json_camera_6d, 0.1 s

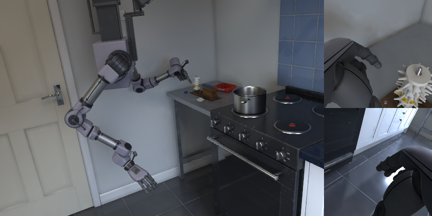R -73 422 1489, 41 83 39, 66 3 -75, 96, tips 15 -12 123, 26 105 124, 5 106 125, -16 106 122, -40 102 103. L 213 -214 2116, 61 75 27, 11 25 -96, 55, tips 15 2 124, 25 -93 126, 5 -43 74, -11 -40 66, -27 -38 59. Camera 1476, -10 -94 -33
{"right": {"position": [-0.073, 0.422, 1.489], "rotation": [0.633, -0.564, 0.530, 0.659, 0.034, -0.751], "gripper": 0.096, "thumb": [0.015, -0.012, 0.123], "index": [0.026, 0.105, 0.124], "middle": [0.005, 0.106, 0.125], "ring": [-0.016, 0.106, 0.122], "little": [-0.040, 0.102, 0.103]}, "left": {"position": [0.213, -0.214, 2.116], "rotation": [0.787, -0.613, -0.071, 0.110, 0.252, -0.961], "gripper": 0.055, "thumb": [0.015, 0.002, 0.124], "index": [0.025, -0.093, 0.126], "middle": [0.005, -0.043, 0.074], "ring": [-0.011, -0.040, 0.066], "little": [-0.027, -0.038, 0.059]}}

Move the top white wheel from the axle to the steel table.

{"right": {"position": [-0.073, 0.422, 1.488], "rotation": [0.634, -0.564, 0.530, 0.659, 0.034, -0.752], "gripper": 0.096, "thumb": [0.015, -0.012, 0.123], "index": [0.026, 0.105, 0.124], "middle": [0.005, 0.106, 0.125], "ring": [-0.016, 0.106, 0.122], "little": [-0.040, 0.102, 0.103]}, "left": {"position": [0.222, -0.240, 2.101], "rotation": [0.652, -0.758, -0.015, 0.222, 0.209, -0.952], "gripper": 0.042, "thumb": [0.015, -0.008, 0.124], "index": [0.024, -0.084, 0.126], "middle": [0.005, -0.043, 0.075], "ring": [-0.011, -0.040, 0.066], "little": [-0.027, -0.038, 0.059]}}
